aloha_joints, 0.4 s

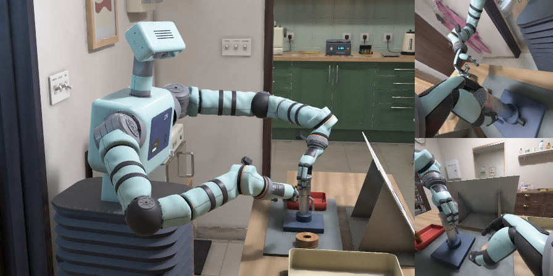R joints 42 57 -37 116 71 -45 81, 506 -95 143, -3 77 -64, 100 8 5, 25, tips 13 13 104, 12 65 105, 5 37 62. L joints 86 41 -69 70 144 -84 -39, 547 54 144, 0 1 -100, 23 97 0, 34, tips 13 -16 104, 18 -64 105, 4 -62 104. Torso joints 236. Camera 726 -1706 729, -26 93 -24, 96 26 -1
[1.509, 0.717, -1.212, 1.215, 2.505, -1.465, -0.686, 0.43, 0.013, -0.016, 0.104, 0.018, -0.064, 0.105, 0.004, -0.062, 0.104, 0.731, 1.002, -0.647, 2.024, 1.242, -0.785, 1.416, 0.31, 0.013, 0.013, 0.104, 0.012, 0.065, 0.105, 0.005, 0.037, 0.062, 0.236]

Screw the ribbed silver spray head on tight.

[1.547, 0.867, -1.333, 1.503, 2.165, -1.038, -0.214, 0.48, 0.013, -0.013, 0.104, 0.018, -0.064, 0.105, 0.004, -0.064, 0.105, 0.730, 1.003, -0.646, 2.026, 1.242, -0.785, 1.417, 0.32, 0.013, 0.014, 0.104, 0.013, 0.066, 0.105, 0.005, 0.037, 0.061, 0.236]
